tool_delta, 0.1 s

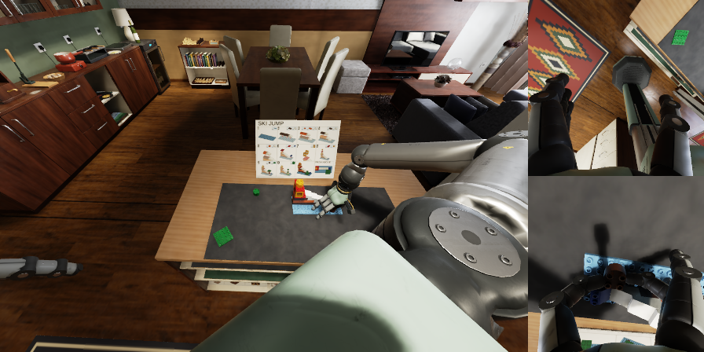R 309 692 426, -2 100 1, -97 -2 -26, 25, tips 0 -23 128, 23 81 144, 0 19 130, -23 80 145. L -372 305 37, 1 100 0, 84 0 54, 126, tips 0 76 145, 23 -74 147, 0 -74 147, -23 -74 147. Base. Head -33 48. Camera 723, 0 74 67, 100 0 0

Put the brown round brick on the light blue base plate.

R502501504500500500485t500517491i500500500m500473482r500500500 L500500500 B500500500 E500500
